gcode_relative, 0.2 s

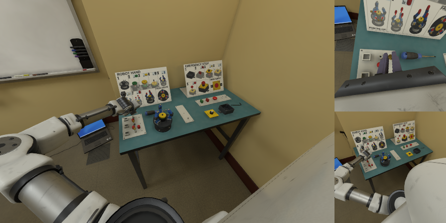R 887 -88 954, 66 -25 -71, 4 -93 37, 11. Base. Head -26 41. Camera 246 -37 1451, 68 -33 -65, -44 -90 0

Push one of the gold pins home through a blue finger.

G91 G1 X-15.9 Y-14.7 Z-1.3 A-16.6 B11.9 C4.4 S0.0
